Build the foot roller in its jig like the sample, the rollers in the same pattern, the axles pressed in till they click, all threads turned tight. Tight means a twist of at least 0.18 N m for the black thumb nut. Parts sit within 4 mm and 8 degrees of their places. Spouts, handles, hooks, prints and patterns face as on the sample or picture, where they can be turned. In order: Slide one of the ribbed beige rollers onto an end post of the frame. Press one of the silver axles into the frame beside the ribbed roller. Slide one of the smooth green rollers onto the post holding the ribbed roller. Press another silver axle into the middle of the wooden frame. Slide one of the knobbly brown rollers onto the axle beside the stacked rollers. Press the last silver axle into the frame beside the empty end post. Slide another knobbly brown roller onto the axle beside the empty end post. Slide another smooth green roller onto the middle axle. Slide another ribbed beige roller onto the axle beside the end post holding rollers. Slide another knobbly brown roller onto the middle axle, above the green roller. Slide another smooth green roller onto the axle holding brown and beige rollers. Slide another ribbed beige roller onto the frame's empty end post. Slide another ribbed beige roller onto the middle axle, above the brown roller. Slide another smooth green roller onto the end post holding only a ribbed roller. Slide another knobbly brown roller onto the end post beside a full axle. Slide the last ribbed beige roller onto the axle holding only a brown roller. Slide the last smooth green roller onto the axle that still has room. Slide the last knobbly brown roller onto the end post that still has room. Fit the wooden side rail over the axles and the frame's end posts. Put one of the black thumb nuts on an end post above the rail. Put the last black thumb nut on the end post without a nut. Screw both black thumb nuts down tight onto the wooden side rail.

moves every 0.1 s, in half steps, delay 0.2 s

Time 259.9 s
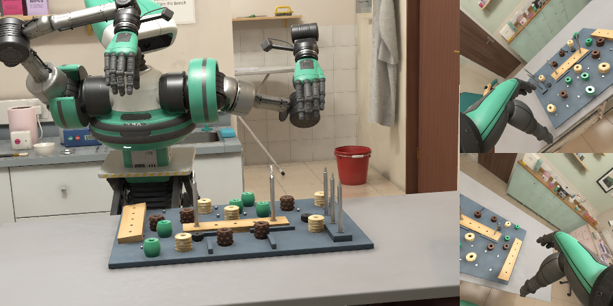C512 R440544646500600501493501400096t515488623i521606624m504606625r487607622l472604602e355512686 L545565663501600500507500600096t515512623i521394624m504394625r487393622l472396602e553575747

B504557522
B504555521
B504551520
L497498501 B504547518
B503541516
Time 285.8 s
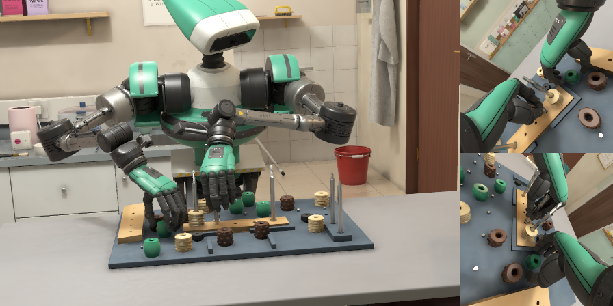C512 R455617604500600501590500456046t515516624i521577625m504578626r488578622l472580609e382578677 L485609607504600498516502599000t515461624i521451625m504444625r487452622l472450610e563574670

L500492500
L499494502
hold
hold
hold
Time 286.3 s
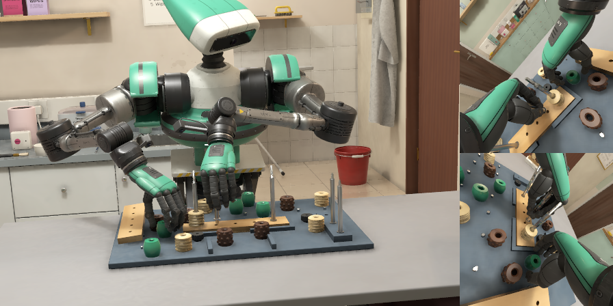C512 R455617603500600501590500456046t515516624i521577625m504578626r488577622l472580609e382578677 L485608607504600498516501599000t515461624i521451625m504443625r487452622l472450610e563574669

hold
L499498502
L498500504
L498502504
L498504504
L498504504
L499506502
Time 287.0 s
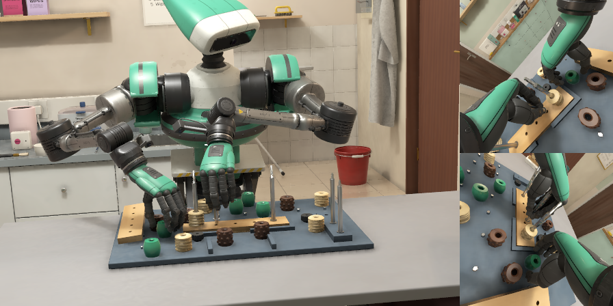C512 R455617603500600501590500456046t515516624i521577625m504578626r488578622l472580609e382578677 L485608607504600498516501599000t515461624i521451625m504443625r487452622l472450610e563574669

L500508500
L500510500
L500508500
L500504500
hold
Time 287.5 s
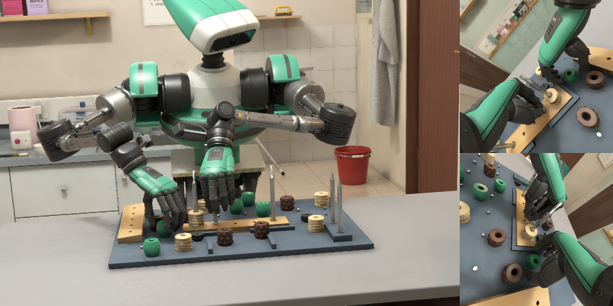C512 R455617603500600501590500456046t515516624i521577625m504578626r488578622l472580609e382578677 L485611608504600498516501599000t515461624i521451625m504443625r487452622l472450610e563575670

hold
L499502502
L499506502
L499512502
L502522501
L502530501
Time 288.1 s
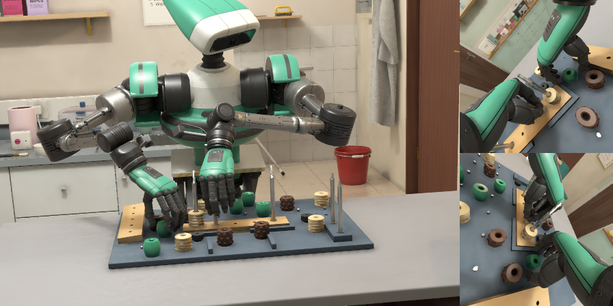C512 R456617603500600501590500456046t515516624i521577625m504578626r488577622l472580609e382578677 L485611608504600498516502599000t515461624i521451625m504443625r487452622l472450610e562576670

L503534499t498494498i500499500
L503538499
L499544502t499494498i500501500m500501500
L501548503
L501550503
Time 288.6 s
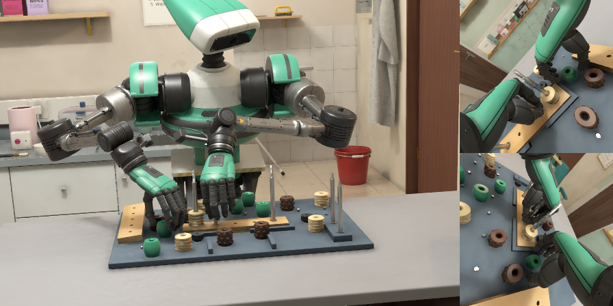C512 R456616604500600501590500456046t515516624i521577625m504578626r488578622l472580609e382578677 L485614607502600497516503599000t516462624i521451624m504445624r487452622l472450610e563578671

L501550503
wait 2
L501540503t500497499
L501528503t500499500i500499500m500501500
L501510503t500501500m500499500r500499500l500499500
L501490503t500502500i500498500m500498500r500498500l500498500
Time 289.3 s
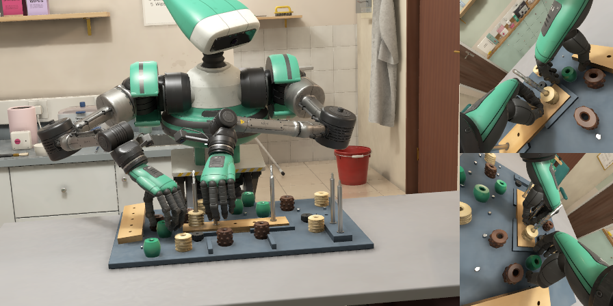C512 R456617604500600501590500456046t515516624i521577625m504578626r488578622l472580609e382578677 L485614607501600498516502599000t516462624i521451625m504444625r487452622l472450610e563578671

L501480503t500502500i500498500m500498500r500497500l500497500e498482495
L499474502t500503500i500498500m500497500r500496500l500496500
L500482504t499508500i500486500m500492500r500491500l499489500
Lt499507500i500485500m500492500r500486500l500487500
Li500490500m500496500r500488500l500491500
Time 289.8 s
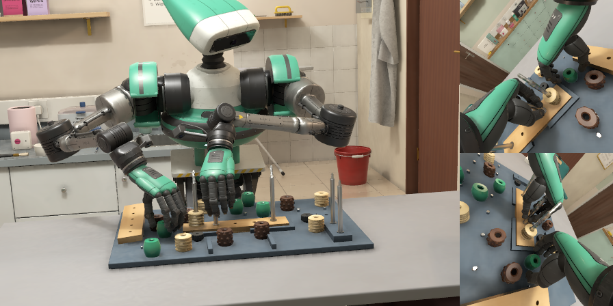C512 R455617603500600501590500456046t515516624i521577625m504578626r488578622l472580609e382578677 L485611607503600498516501599006t516465625i521448625m504441625r488449622l473447609e563576670

Lm500499500l500494500
hold
L500500500
hold
hold
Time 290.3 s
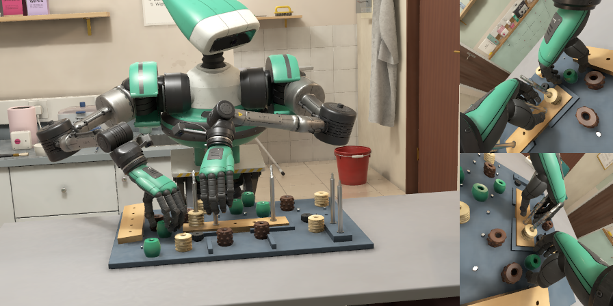C512 R455617603500600501590500456046t515516624i521577625m504578626r488578622l472580609e382578677 L485610608504600498516501599023t515472625i521435625m504435625r487434622l472433610e563575670

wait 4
Rt500505500i500495500m500494499r500495500l500495500 L500502500
R500502500i500491500 L500504500
Rt500505500i500496500m500495499r500495500l500495500
Rt500504500i500496500m500495500r500495500l500495500
Rt500504500
L502496501
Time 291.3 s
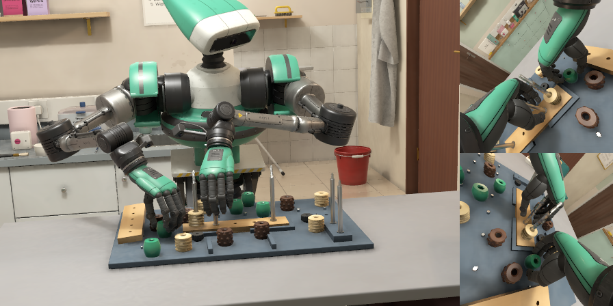C512 R455617603500600501590500456035t515521624i521571625m504572625r488573622l472575609e382578677 L485611608504600498516501599023t515472625i521435625m504435625r487434622l472433610e562575670

Rt500504499m500501500r500496500l500496500 L502486501
R500496500t501510498i499496499m500499499 L500472500
R502488501t501516496i499492498m500497499 L499450502
R504478502500502500500 L502430501501500498500
R507460504500508500500i500490498m500495499r500498500l500498500 L511420497
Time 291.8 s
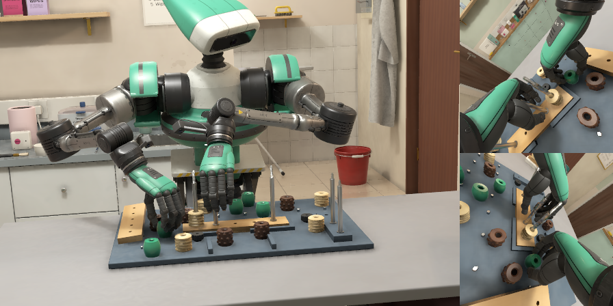C512 R455617603500600501590500456030t515525624i521570625m504570625r488566622l472569609e382578677 L485607608504600498516502599023t515472625i521435625m504435625r487434622l472433610e562574669

R513440505500516500500i500489498 L525422491e511460497
R522422505500524500500t501514497m501494499 L550442483500502500500
R528410506500528500500e507462483 L570462474
R530404507500532500500 L588482467502504501500
R530406507499534502500t501511498i499493499m500497499 L597492463502504501500
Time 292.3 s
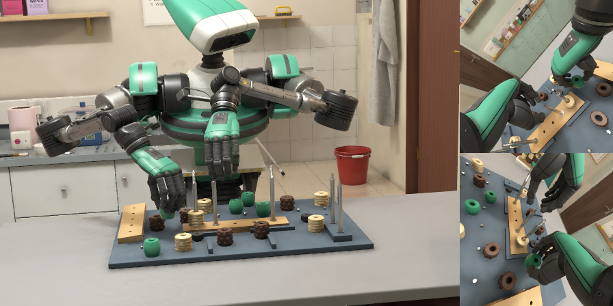C512 R458604604500600501584500446028t515526624i521569625m504569625r488564622l472566609e382574676 L490589606504600498517501599023t515472625i521435625m504435625r487434622l472433610e565566669

R532420508500534500500t500507499i499495499m500498499 L601500463502504501500
R532434508500534500500t500505499i500496499 L602498461502504501500
R530456507500534500500t500503499i500497499m500498499 L600498460502504501500
R528476506500534500500t500503499m500499499 L599498462502504501500
R527492505500530500500t500503500i500498500m500499500 L601500463e532494521
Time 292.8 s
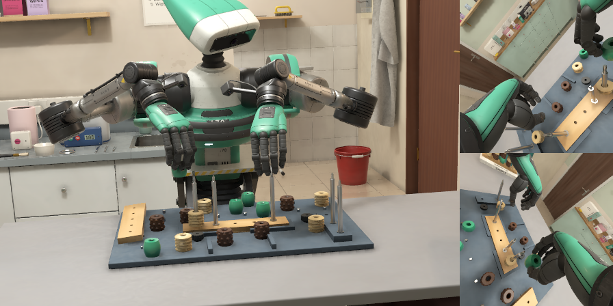C512 R467581606500600501564501423029t515525624i521569626m504569625r488564622l472566609e387564670 L517586596503600500520500598023t515472625i521435625m504435625r487434622l472433610e578566675

R522498505500524500500t501506499i500496499 L599500462501502503500e527492517
R516502504500516500500t501511498i500494499m500497500 L589500466501504503500e517494511
R510502503500508500500t501509498m500497499 L574502471
Rt501507499i499496499m500498499 L551504482
R499500502502500501500t500504499i499497499 L530506491500500500500
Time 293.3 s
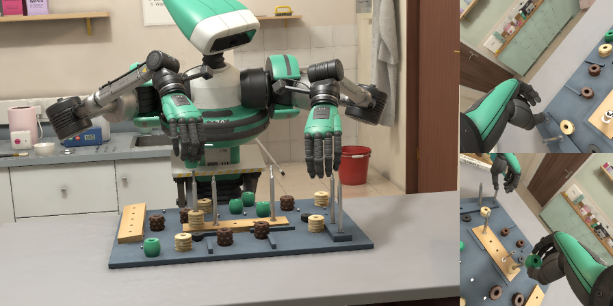C512 R473579607500600501542501409029t515525624i521569625m504569625r488564622l472566609e392562666 L543586587501600501524498597023t515472625i521435625m504435625r487434622l472433610e585565680

Rt500503499i500498499m500499499 L514502496
R500498500500500500500t500502500m500499500 L504500497
Rt500505499i500496499
Rt501510498i499494499m500498499
Rt501513497i499493499m500497499
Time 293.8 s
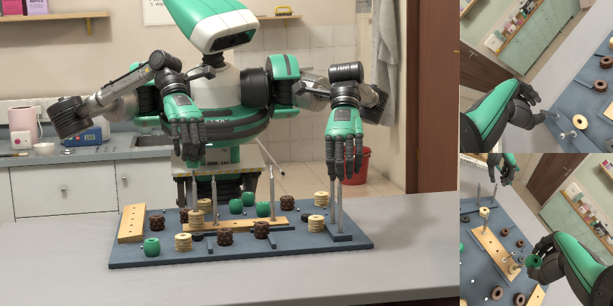C512 R474578607500600501541501409030t515524624i521569625m504569625r488564622l472566609e393562665 L552587584501600501524498597023t515472625i521435625m504435625r487434622l472433610e586565681

Rt501511498
Rm500496499r500499500l500499500
Rt500508498i500494498
R502500501t500505499i500495499m501497500 L502500501
R501506503t500504499i500496499 L503510504
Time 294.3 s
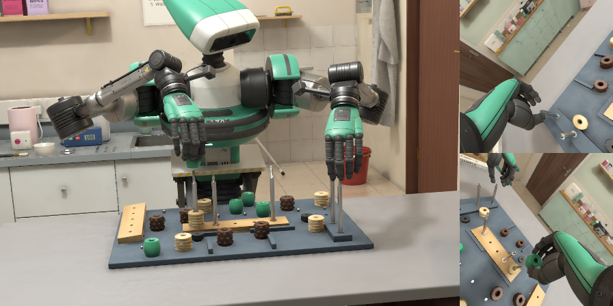C512 R474578607500600501541501409028t515525624i521569625m503569625r488564622l472566609e393562665 L551587584501600501524499597023t515472625i521435625m504435625r487434622l472433610e586565681

R501514503m500498499 L503524506
R501524503t500504499i500497499 L503550506
R501534503m500499499 L503574504
R500538500t500507499i500496500 L502586501
R498538499t501511498i500494499m500497499e492510507 L500580500
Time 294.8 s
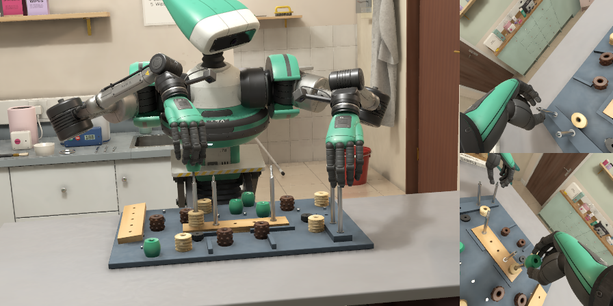C512 R474581608500600501541501409029t515524624i521568625m504568625r488563622l472565609e392563666 L552593585501600501524499597023t515472625i521435625m504435625r487434622l472433610e587568682

R500542500t501514497i499492498m500496499e489510508 L499558502
R499548502t501511497i499493498 L499532502
R499558502t500507499i499496499m501497500
R500562500t500503500i500497500m501498500 L500502500
R500548500i500498500
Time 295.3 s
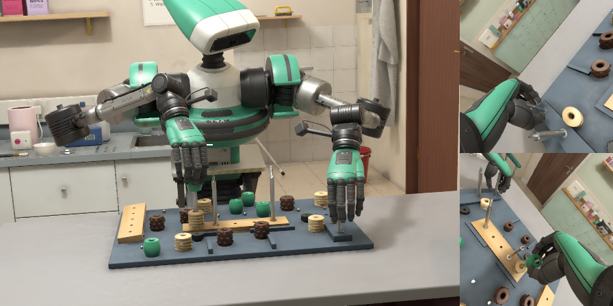C512 R474593608500600501541501409027t515526624i521568625m503569625r488563622l472565609e390567668 L552611585501600501524498597023t515472625i521435625m504435625r487434622l472433610e588575685

R500528500t500503499m500498499
hold
R499502502
Rt500502500m500499500
hold
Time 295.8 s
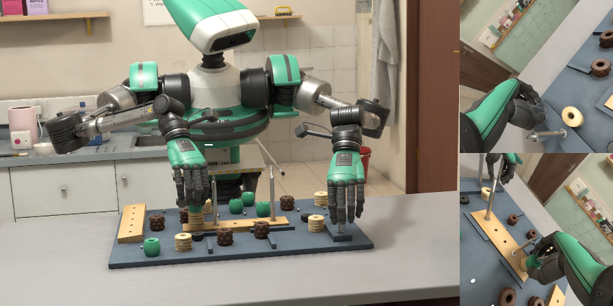C512 R474604608500600501541501409029t515524624i521568626m504568625r488563622l472565609e389572669 L552611585501600501524498597023t515472625i521435625m504435625r487434622l472433610e588575685

Rt500503500
hold
Rt500502499i500499499
L499498502
Ri500499500
Rt500504500i500498500m500498499 L500498500
Rt500508499i500495499m500497499 L500498500
Rt500509499
Rt500504499i500498499m500499499 Lt500493500i500504500m500505500r500506500l500506500
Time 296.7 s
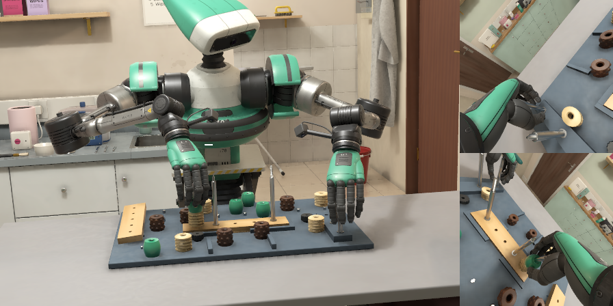C512 R474604608500600501541501409029t515524624i521569625m504569626r488563622l472565609e389572669 L552611585501600501524498597023t515472625i521435625m504435625r487434622l472433610e588575685

R500500500t500499500i500501500m500500501 L500500500
Rt500498500i500502500m500501500r500501500l500501500 Lt500493500i500505500m500505500r500506500l500506500
Rt500497500i500502500m500502500r500502500l500502500 Lt500494500i500505500m500505500r500506500l500506500
Rt500497500i500503501m500503500r500503500l500503500 L499500502t499495500i500505500m500505500r500506500l500506500
Rt500496500i500504500m500504500r500505500l500505500 Lt499495500i500505500m500505500r500506500l500506500
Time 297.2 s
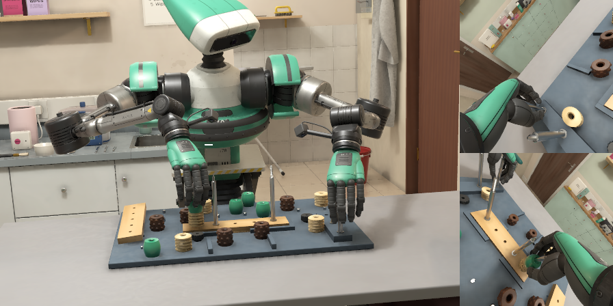C512 R474604608500600501541501409031t516524624i522569625m504569626r488563622l472566609e389572669 L552611585501600501524498597011t516466625i521439625m504440625r487440622l472439610e588575685

Rt500494500i500506500m500507500r500513500l500513500 Lt500499500i500505500m500501500r500505500l500505500
Li500505500
Rm500503500 Lt500494498i500501499m500502499r500503499l500502499
Lt500490497i500501498m500504498
Lt500492498i500500499m500503499
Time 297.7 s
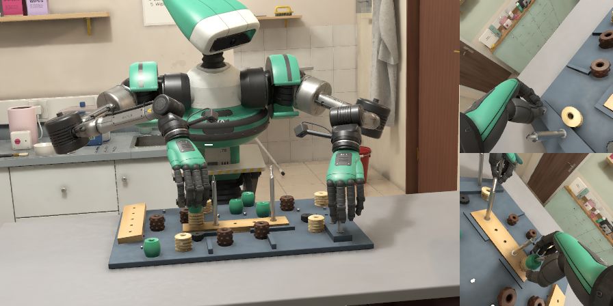C512 R474604608500600501541501409044t515517624i522576625m504577626r488576622l472578609e389572669 L552611585501600501524498597003t516462625i521446626m504443626r487449622l472447610e588575685

Lt499495499m500504499
R500492500i499501500 L500492500
R500480500 L500482500
R499460502 L499462502e503480495
R495436504 L496440503e502470492
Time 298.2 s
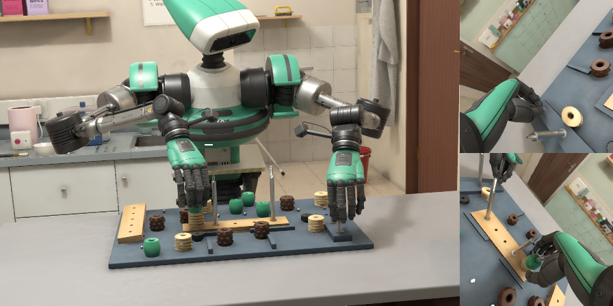C512 R474604608500600501541501409046t515516624i521577625m504578626r488578622l472580609e389572669 L552611585501600501524498597000t516460625i521446625m503443626r487450621l472448609e588575685

R486422509498498504500 L487426507
R473422513496494507500 L472426515t498495498m501505498
R457446518494490511500 L452436522500498500500t498494498i499502500
R443482522492488514500 L429450530
R436522523492486514500e448498543 L414464538501496498500m501504498
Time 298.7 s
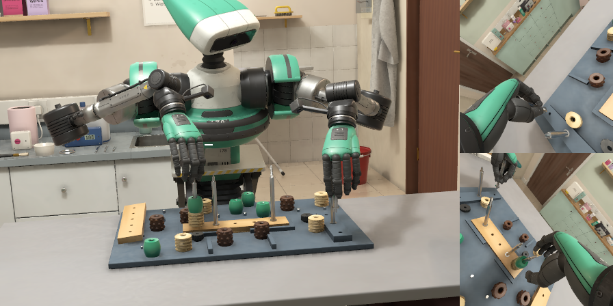C512 R471587609497600499543501410047t515516624i521577625m504578626r488578622l472580609e389566668 L549596586501600501524499597000t516459625i521446625m503443626r487450621l472448609e588569683

R439558522492486514500e445508552 L408472542501496498500
R448578520493488512500 L406478541500496500500
R460584515497492510500 L410486541500496500500
R474578511499494506500 L413506540502496501500
R486566506498496504500 L418526536502496501500
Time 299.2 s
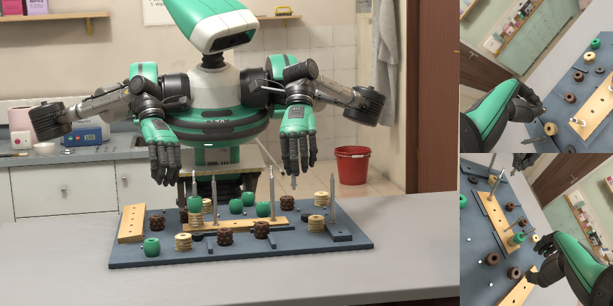C512 R455595614486599491554500416047t515516624i521577625m504578626r488578622l472580609e376566680 L526586596502600501521499598000t516460625i521447625m504442626r487450621l472448609e583566678

R494548503 L426548533e475516487
R497528501 L431564531499498502500
R500514500 L440568527499498502500
L452562522500498500500t498495498i500500499
L466550516500498500500
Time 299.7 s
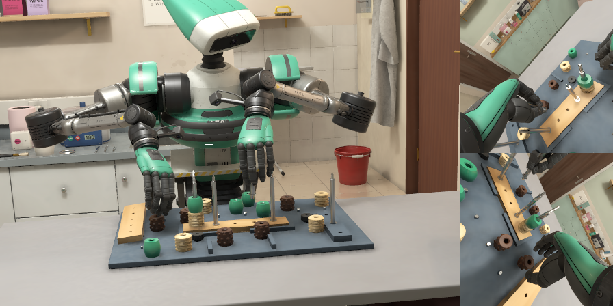C512 R450611616483598489556501417047t515516624i521577625m504578626r488578622l472580609e372570685 L505595605501600501518498598000t516460625i521447625m504442626r487450621l472448609e576570674

L479532509
L491514504
L496504503
R500500500
L500500500
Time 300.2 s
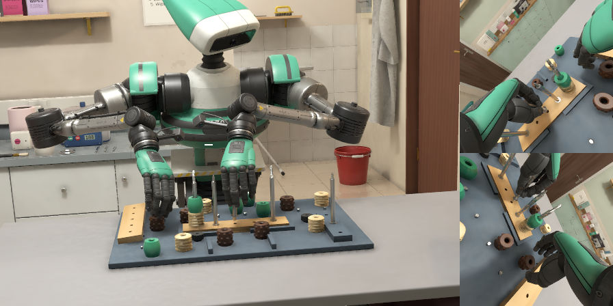C512 R450612616483598489556501417047t515516624i521577625m504578626r488578622l472580609e372571685 L496607608501600501516498599000t515460625i521446624m504442626r487450621l472448609e572575674

hold
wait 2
R502504501 L502500501
R502510501
R500516500 L502504501499500497500
R500520500 L502506501
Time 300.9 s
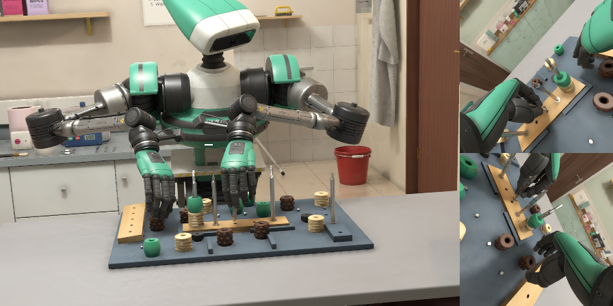C512 R451613616483598489556501417047t515516624i521577625m504578626r488578622l472580609e372571685 L496607608501600501516498599000t515460625i521446624m504442626r487450621l472448609e572576674

R499516502 L501506503498500499500
R499510502 L499506502
R500504500 L500508500
L500510500m500505497
L500508500t498494498
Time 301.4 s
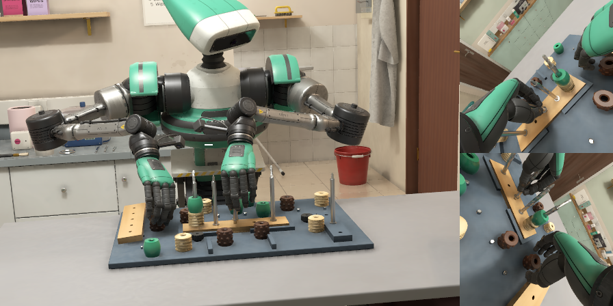C512 R450617616483598489556501417047t515516624i521577625m504578626r488578622l472580609e372572686 L496609608502600500516499599000t515460625i521446624m504442626r487450621l472448609e572576674

L500504500
hold
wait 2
L500502500
L499506502
L498512504
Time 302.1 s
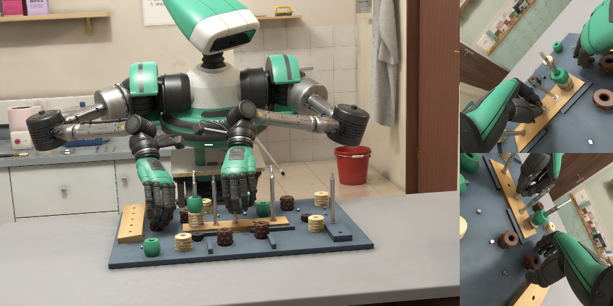C512 R450617616483598489556501417047t515516624i521577625m504578626r488578622l472580609e372572686 L496611608502600500516499599000t515460625i521446624m504443626r487450621l472448609e572577674

L498520504
L499530502
L500536500e501508503
L501538498
R501502498 L502544501t501492498i500502500m500503500
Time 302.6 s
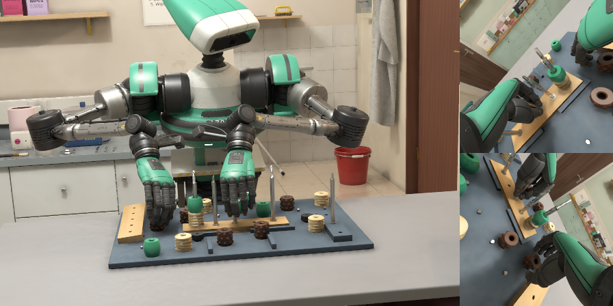C512 R450616616483598489556501417047t515516624i521577625m504578626r488578622l472580609e372572686 L496614609502600500516500599000t515460625i521446624m504444625r487450621l472448609e572578675

L503548499
L502550501504500497500
hold
hold
L502540501t500496499m500501500
L503528504t500501500m500501500
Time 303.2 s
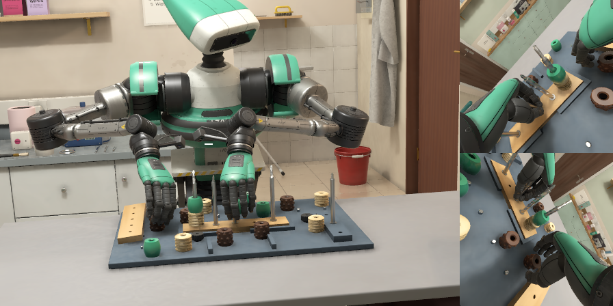C512 R451616616483598489556500417047t515516624i521577625m504578626r488578622l472580609e372572686 L496615609501600499516501599000t516461625i521448625m504445625r487450621l472448609e572579675

L501508503i500499500m500499500r500499500l500499500
L501490503t500502500i500498500m500498500r500498500l500498500
L501478503t499502500i500497500m500498500r500497500l500497500
L501472503t500503500i500497500m500497500r500496500l500497500
Lt499508499i500491500m500492499r500488500l499492500
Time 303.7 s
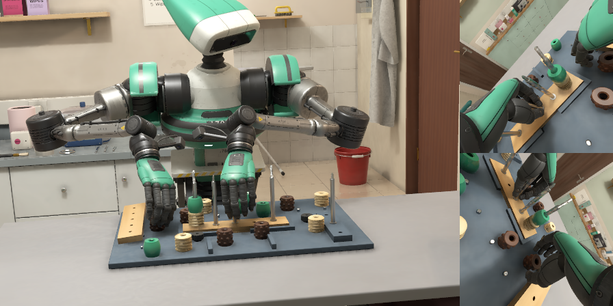C512 R451617615483598489556501417047t515516624i521577625m504578626r488578622l472580609e372573686 L496613609502600501516498599005t516463625i521445625m503443626r487449621l472447609e572578674

L500494500t499508499i500490500m500492499r500487500l500489500
Li500493500
Lt500502500m501499501l501494500
hold
Lm500501500
